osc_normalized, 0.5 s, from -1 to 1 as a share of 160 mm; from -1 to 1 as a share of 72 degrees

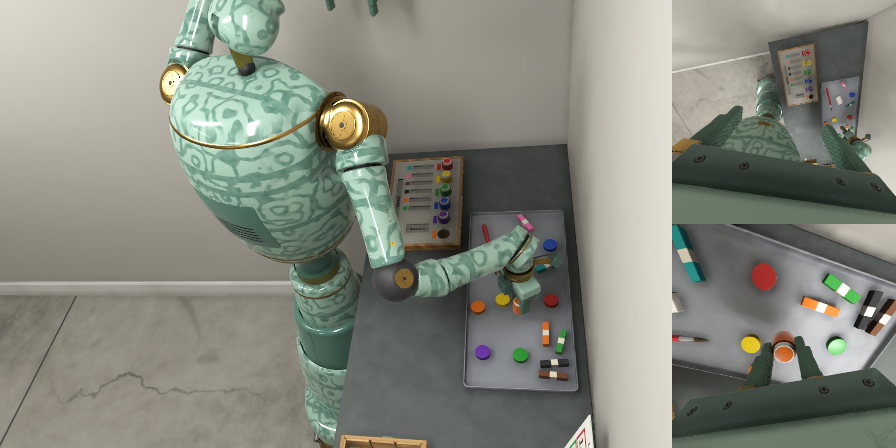R 81 -550 76, 0 0 -100, -61 -79 0, 31. L 345 -48 637, 0 0 -100, 0 -100 0, 110. Base. Camera -741 -917 1390, 48 51 -72, 53 -82 -23

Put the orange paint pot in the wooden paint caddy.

[0.392, 0.679, 0.134, 0.001, -0.005, 0.007, 0.59, 0.000, 0.000, 0.000, 0.000, 0.000, 0.000, -1.00, 0.000, 0.000, 0.000]
